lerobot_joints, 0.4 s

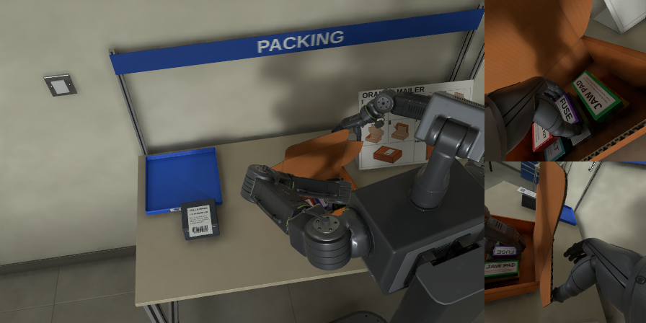R joints 65 48 -76 89 97 -51 -16, 537 -144 177, -20 16 -97, 62 79 0, 69, tips 11 -1 105, 18 80 105, 3 81 106, -10 81 103, -23 80 90. L joints 71 13 -119 102 24 -74 114, 431 -15 40, 0 0 -100, -100 1 0, 55, tips 12 -5 105, 17 -73 105, 3 -73 105, -10 -73 102, -23 -69 92. Torso joints 833. Base. Camera -333 519 1327, 62 -20 -76, -36 -93 -5
{"right_j1.pos": 65.0, "right_j2.pos": 47.7, "right_j3.pos": -76.5, "right_j4.pos": 88.8, "right_j5.pos": 97.4, "right_j6.pos": -51.4, "right_j7.pos": -16.5, "right_grip.pos": 86, "right_thumb_x.pos": 11.0, "right_thumb_y.pos": -1.3, "right_thumb_z.pos": 104.8, "right_index_x.pos": 18.0, "right_index_y.pos": 80.2, "right_index_z.pos": 105.5, "right_middle_x.pos": 3.2, "right_middle_y.pos": 80.8, "right_middle_z.pos": 105.5, "right_ring_x.pos": -10.4, "right_ring_y.pos": 80.7, "right_ring_z.pos": 102.6, "right_little_x.pos": -22.8, "right_little_y.pos": 79.9, "right_little_z.pos": 89.8, "left_j1.pos": 71.1, "left_j2.pos": 13.0, "left_j3.pos": -119.5, "left_j4.pos": 102.1, "left_j5.pos": 23.8, "left_j6.pos": -74.5, "left_j7.pos": 114.4, "left_grip.pos": 68, "left_thumb_x.pos": 12.4, "left_thumb_y.pos": -5.1, "left_thumb_z.pos": 104.6, "left_index_x.pos": 17.4, "left_index_y.pos": -72.8, "left_index_z.pos": 105.5, "left_middle_x.pos": 3.3, "left_middle_y.pos": -72.9, "left_middle_z.pos": 105.0, "left_ring_x.pos": -10.0, "left_ring_y.pos": -73.2, "left_ring_z.pos": 102.2, "left_little_x.pos": -22.8, "left_little_y.pos": -68.5, "left_little_z.pos": 92.0, "t1.pos": 833.0, "forward.pos": 0.0, "left.pos": 0.0, "turn_left.pos": 0.0}

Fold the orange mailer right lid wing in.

{"right_j1.pos": 60.6, "right_j2.pos": 52.2, "right_j3.pos": -75.3, "right_j4.pos": 94.5, "right_j5.pos": 100.5, "right_j6.pos": -46.9, "right_j7.pos": -6.0, "right_grip.pos": 87, "right_thumb_x.pos": 13.9, "right_thumb_y.pos": -2.9, "right_thumb_z.pos": 104.7, "right_index_x.pos": 18.0, "right_index_y.pos": 80.4, "right_index_z.pos": 105.4, "right_middle_x.pos": 3.3, "right_middle_y.pos": 80.4, "right_middle_z.pos": 105.5, "right_ring_x.pos": -10.4, "right_ring_y.pos": 80.9, "right_ring_z.pos": 102.5, "right_little_x.pos": -23.5, "right_little_y.pos": 81.4, "right_little_z.pos": 89.2, "left_j1.pos": 70.9, "left_j2.pos": 13.0, "left_j3.pos": -119.6, "left_j4.pos": 101.7, "left_j5.pos": 23.8, "left_j6.pos": -74.1, "left_j7.pos": 114.4, "left_grip.pos": 49, "left_thumb_x.pos": 13.2, "left_thumb_y.pos": -26.4, "left_thumb_z.pos": 102.5, "left_index_x.pos": 17.4, "left_index_y.pos": -61.8, "left_index_z.pos": 104.5, "left_middle_x.pos": 3.3, "left_middle_y.pos": -65.9, "left_middle_z.pos": 104.0, "left_ring_x.pos": -9.8, "left_ring_y.pos": -71.2, "left_ring_z.pos": 102.2, "left_little_x.pos": -22.9, "left_little_y.pos": -68.5, "left_little_z.pos": 92.0, "t1.pos": 832.7, "forward.pos": 0.1, "left.pos": 0.0, "turn_left.pos": 0.0}
